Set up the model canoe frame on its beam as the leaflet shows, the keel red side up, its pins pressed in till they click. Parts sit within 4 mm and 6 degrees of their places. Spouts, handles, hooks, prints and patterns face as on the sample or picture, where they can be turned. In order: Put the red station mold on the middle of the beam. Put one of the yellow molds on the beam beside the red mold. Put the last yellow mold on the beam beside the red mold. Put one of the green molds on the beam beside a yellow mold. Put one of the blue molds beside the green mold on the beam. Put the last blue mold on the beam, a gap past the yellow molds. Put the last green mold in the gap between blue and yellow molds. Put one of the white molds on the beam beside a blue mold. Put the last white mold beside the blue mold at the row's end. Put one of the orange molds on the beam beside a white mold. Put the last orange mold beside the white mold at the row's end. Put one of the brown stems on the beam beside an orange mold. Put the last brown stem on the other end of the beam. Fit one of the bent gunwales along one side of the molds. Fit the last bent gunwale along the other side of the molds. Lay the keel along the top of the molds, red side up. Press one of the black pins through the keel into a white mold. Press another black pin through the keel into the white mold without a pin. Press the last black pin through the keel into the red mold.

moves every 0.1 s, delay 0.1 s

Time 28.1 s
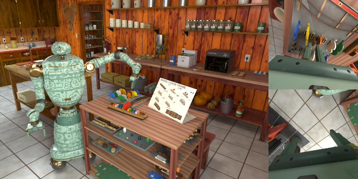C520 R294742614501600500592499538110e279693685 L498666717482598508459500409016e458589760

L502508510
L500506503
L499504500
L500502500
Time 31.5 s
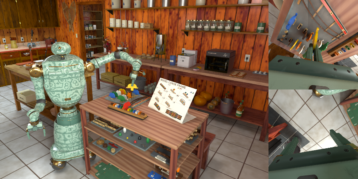C520 R294742614501600500592500538110e279693685 L497653696480598503494502400006e461588749

L495494444499472500500
L496495443499471500500
L496496443499471499500
L496497443499472499500
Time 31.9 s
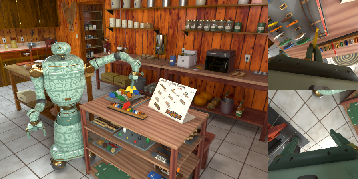C520 R294742614500600500592500538110e279693685 L495651671480598494536502407006e463586732

L496498443498472499500
L496501443498472499500
L496507444499473499500
L497513447499476499500
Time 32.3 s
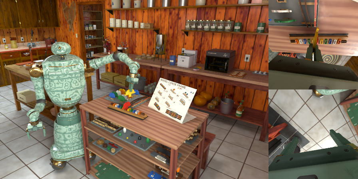C520 R294742614501600500592500538110e279693685 L492653646485598486570501428006e461586713

L498521457499484499500
L499527469499491499500
L500526484
L501520495
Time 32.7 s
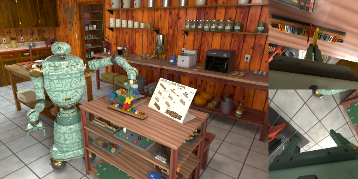C520 R294743614501600500592500538110e279693685 L491662633487598484580501440006e459591701

L501512500e503508501
L501507501
L501504501
L500501501
